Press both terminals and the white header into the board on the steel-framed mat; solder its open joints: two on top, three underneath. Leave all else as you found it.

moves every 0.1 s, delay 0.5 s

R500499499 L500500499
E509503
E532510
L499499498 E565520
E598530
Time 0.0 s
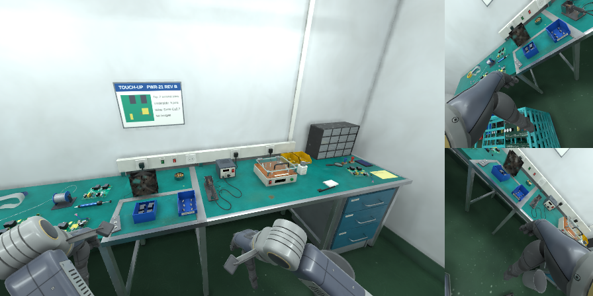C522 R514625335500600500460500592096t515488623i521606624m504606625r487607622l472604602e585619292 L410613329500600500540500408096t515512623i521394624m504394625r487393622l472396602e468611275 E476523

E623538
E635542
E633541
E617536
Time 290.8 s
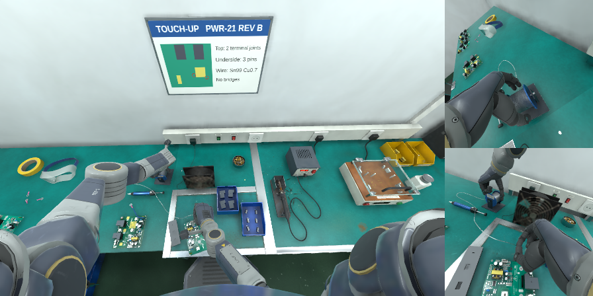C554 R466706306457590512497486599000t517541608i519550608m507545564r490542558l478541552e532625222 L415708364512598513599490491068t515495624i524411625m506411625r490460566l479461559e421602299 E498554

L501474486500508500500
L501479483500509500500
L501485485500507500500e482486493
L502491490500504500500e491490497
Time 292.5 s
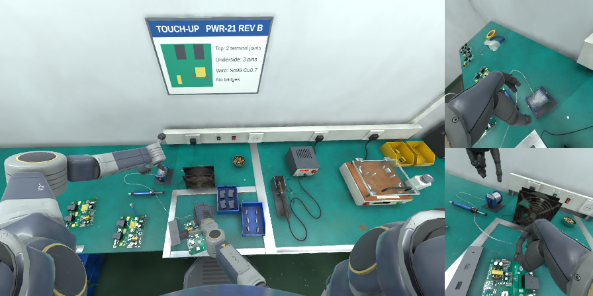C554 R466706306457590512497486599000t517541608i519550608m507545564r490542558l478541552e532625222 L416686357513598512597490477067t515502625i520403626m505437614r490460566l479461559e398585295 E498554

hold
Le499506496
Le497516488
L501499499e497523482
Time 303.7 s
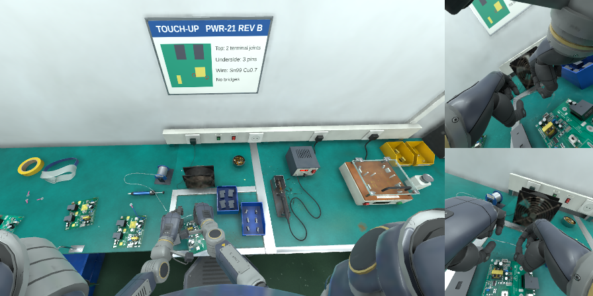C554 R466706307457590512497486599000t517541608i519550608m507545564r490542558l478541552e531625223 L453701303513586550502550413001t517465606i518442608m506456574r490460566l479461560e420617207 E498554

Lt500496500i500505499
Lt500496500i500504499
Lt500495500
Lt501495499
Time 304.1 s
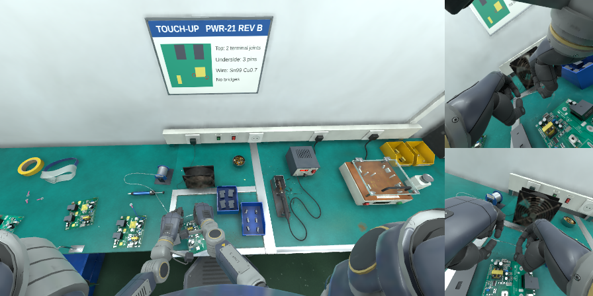C554 R466706307457590512497486599000t517541608i519550608m507545564r490542558l478541552e531625223 L453701303513586550502550413000t517463606i519447608m506456574r490460566l479461560e420617207 E498554

Lt501494499
Lt501494499
Lt501493499
Lt501497498i501503498
Lt501494496i501506496m500500498r500499498l500500498
Lt501494495m500500497r500500497l500500497
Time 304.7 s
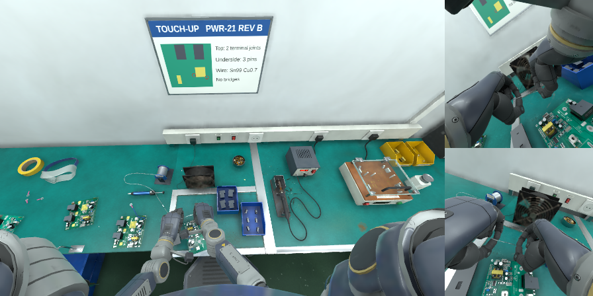C554 R466706307457590512497486599000t517541608i519550608m507545564r490542558l478541552e531625223 L453701303513586550502550413000t517460608i519449609m506456574r490460566l479461560e420617207 E498554

Lm500500497r500500497
Lm500500497r500500497l501500497
Lm500500497r500500497
Li501506496m500500497r500500497l501499498
Lm500500497r500500497l500499498
Lm500500497r500499498
Lm500500497r500499498l500499498
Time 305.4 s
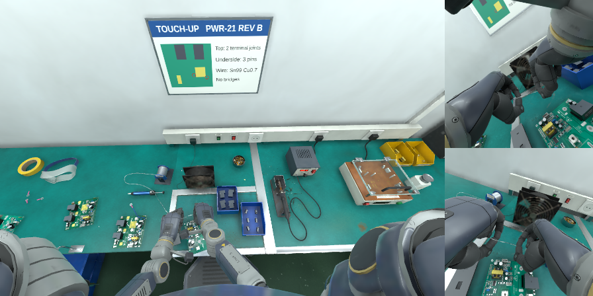C554 R466706307457590512497486599000t517541608i519550608m507545564r490542558l478541552e531625223 L453701303513586550502550413000t517459607i519449609m507456572r490460563l479461557e420617207 E498554

Lm500500497
Lr499499499l500499499
Lt501496498i501503498m500500501r499499500l500500501
Lt501497498i501501498m500500503r500500502l500501502
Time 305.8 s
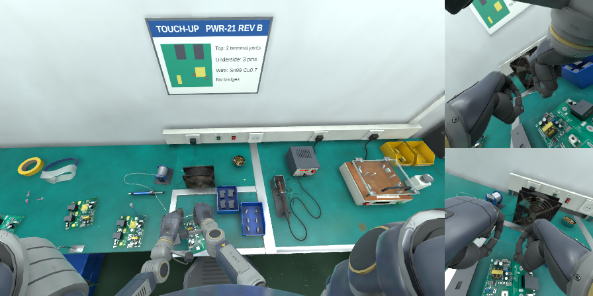C554 R466706307457590512497486599000t517541608i519550608m507545564r490542558l478541552e531625223 L453701303513586550502550413000t517459607i519449608m507456567r490460559l479460554e420617207 E498554

Lm500500504r500500503l500501503
hold
Li501504498l501500501
Lt500501499i500500499m500500502r500500502l501500501
Lt500507500i499494500m499500505l501501503
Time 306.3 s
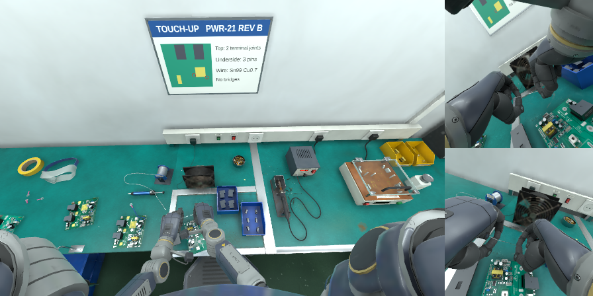C554 R466706307457590512497486599000t517541608i519550608m507545564r490542558l478541552e531625223 L453701303513586550502550413000t517459607i519449608m507456565r490459558l478459553e420617207 E498554

Lt500508500i498491500m499500505r500499503l500502503
Lr500500502l500501503
Li499497500m500500502r500500502
hold
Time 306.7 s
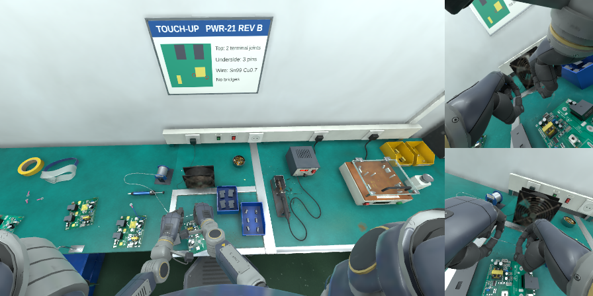C554 R466706307457590512497486599000t517541608i519550608m507545564r490542558l478541552e531625223 L453701303513586550502550413000t517458607i520448608m507456569r490459561l479460555e420617207 E498554

Lr500501501
L501499499r500501501
hold
L501498498
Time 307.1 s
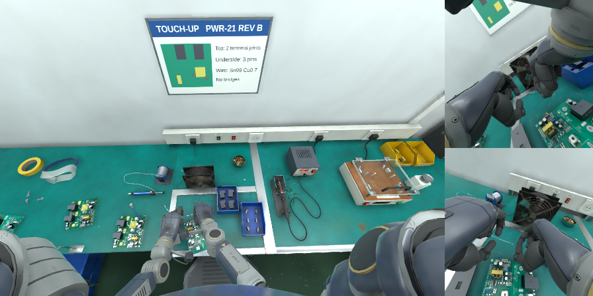C554 R466706307457590512498486599000t517541608i519550608m507545564r490542558l478541552e531625223 L453701303513586550502550413003t517466607i518439608m506456574r490459564l479461559e420617207 E498554

L502497498
hold
L501499499
Lt500498500i500502500
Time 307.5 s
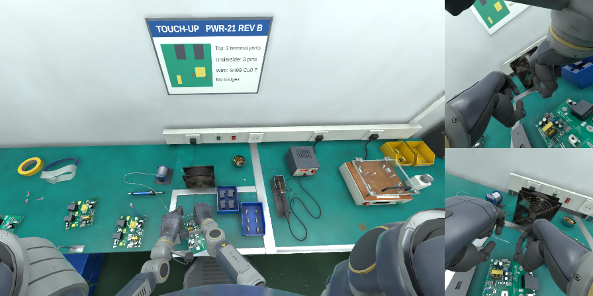C554 R466706307457590512497486599000t517541608i519550608m507545564r490542558l478541552e531625223 L453701303513586550502550413004t517467607i518439608m506456574r490460566l479461559e420617206 E498554

Lt500495500i500505500
hold
Li500505500
Li500505500
Lt500499500i500505500
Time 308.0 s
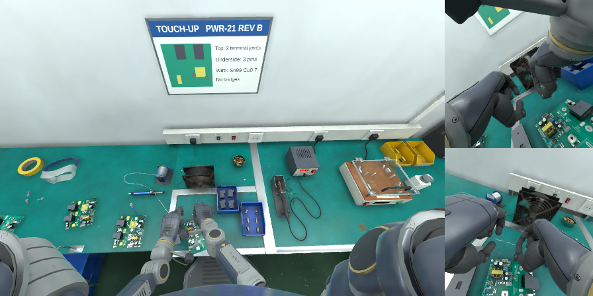C554 R466706307457590512497486599000t517541608i519550608m507545564r490542558l478541552e531625223 L453700303513586550502550413003t517467607i518440608m506456575r490460566l479461559e421616206 E498554

Lt500498500
Lt500496500i501505499
Lt500495499i501505498
hold
